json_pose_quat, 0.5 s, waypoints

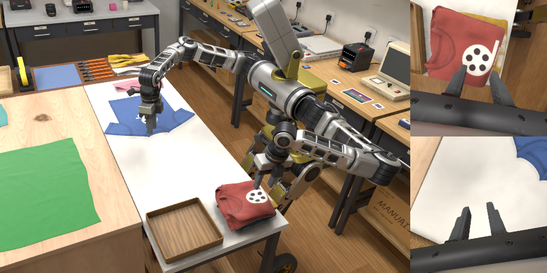R 546 -110 991, 0 4 -100, -65 -76 -4, 29. L 324 320 988, 9 -12 -99, -99 12 -10, 42. Base. Camera 905 961 1767, -39 -71 -58, -89 45 5
{"right": {"position": [0.546, -0.110, 0.991], "rotation": [0.022, -0.938, 0.347, 0.006], "gripper": 0.029}, "left": {"position": [0.324, 0.320, 0.988], "rotation": [0.005, 0.660, -0.747, 0.073], "gripper": 0.042}, "base": [0.000, 0.000, 0.000]}

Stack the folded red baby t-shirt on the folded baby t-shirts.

{"right": {"position": [0.583, -0.209, 0.971], "rotation": [0.011, -0.969, 0.244, -0.045]}, "left": {"position": [0.308, 0.311, 0.977], "rotation": [-0.026, 0.655, -0.753, 0.058]}}
